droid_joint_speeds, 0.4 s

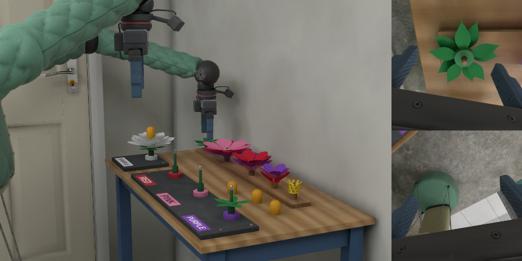R joints 115 72 -85 124 -67 108 -123, 547 -371 362, 0 0 -100, 0 -100 0, 110. L joints 112 66 -121 103 96 -77 40, 741 485 72, 0 0 -100, 12 -99 0, 100. Torso joints 543. Camera 612 -1721 565, 4 98 -21, 100 -4 -1

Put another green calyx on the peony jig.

[0.00, 0.00, 0.00, 0.00, 0.00, 0.00, 0.00, 0.00, -0.04, 0.00, 0.00, 0.00, -0.02, 0.03, 0.03, 0.09, 0.000]
